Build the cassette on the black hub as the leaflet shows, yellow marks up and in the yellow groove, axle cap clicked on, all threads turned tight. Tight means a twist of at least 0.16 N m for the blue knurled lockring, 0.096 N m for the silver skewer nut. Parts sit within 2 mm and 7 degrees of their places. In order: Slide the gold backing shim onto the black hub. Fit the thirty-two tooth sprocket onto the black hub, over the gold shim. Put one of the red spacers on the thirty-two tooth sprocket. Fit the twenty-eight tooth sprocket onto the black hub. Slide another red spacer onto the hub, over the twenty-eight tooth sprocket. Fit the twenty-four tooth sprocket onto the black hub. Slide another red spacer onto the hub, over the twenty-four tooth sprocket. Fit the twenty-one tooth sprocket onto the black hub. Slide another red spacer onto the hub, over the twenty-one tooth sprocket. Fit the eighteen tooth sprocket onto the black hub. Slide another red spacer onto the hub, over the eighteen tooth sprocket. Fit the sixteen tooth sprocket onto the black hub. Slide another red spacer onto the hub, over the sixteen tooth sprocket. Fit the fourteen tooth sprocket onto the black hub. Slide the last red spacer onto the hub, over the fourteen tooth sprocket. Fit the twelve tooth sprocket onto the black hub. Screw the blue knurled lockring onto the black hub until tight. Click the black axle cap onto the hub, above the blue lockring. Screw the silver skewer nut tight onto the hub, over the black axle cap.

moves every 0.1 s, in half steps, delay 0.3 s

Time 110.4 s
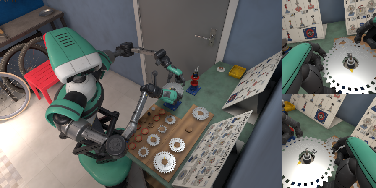C548 R526721434522590539595491469042t515508617i515585618m506544575r490540566l478539560e452698350 L534721459497591458406512533041t515492617i515414618m506456574r491460566l479461560e455703546

R500506500 L500508498
R500506500500500502500 L500508500500500502500
hold
hold
hold
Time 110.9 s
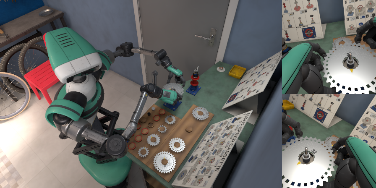C548 R526721434521590538594491468042t515508617i515585618m506544575r490540566l478539560e452698350 L534722459496590457406512533041t515492617i515414618m506456574r491460566l479461560e455703546

R498496500 L498496500
R500494500 L498492500
R500494500
hold
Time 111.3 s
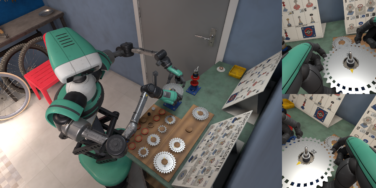C548 R526722434520590538595492469042t515508617i515585618m506544575r490540566l478539560e452698350 L534722459496590457406511533041t515492617i515414618m506456574r491460566l479461560e455704546

hold
hold
R498500500500502498500 L502500500500502498500
R498502502499504496500 L502502500499502496500
